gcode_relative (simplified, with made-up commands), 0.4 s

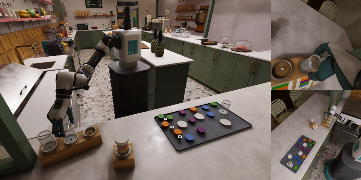R 503 -583 140, 0 -1 -100, 81 -59 0, 64, tips 14 7 125, 24 86 126, 6 86 125, -10 41 59, -22 40 53. Base. Camera 1053 -527 580, -77 42 -48, 49 87 -2

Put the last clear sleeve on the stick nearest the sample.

G91 G1 X0.6 Y0.4 Z17.2 A0.0 B0.0 C0.0 S64.9
M100 (ring) 0.1 -0.3 1.4
M100 (little) -0.8 0.2 0.9
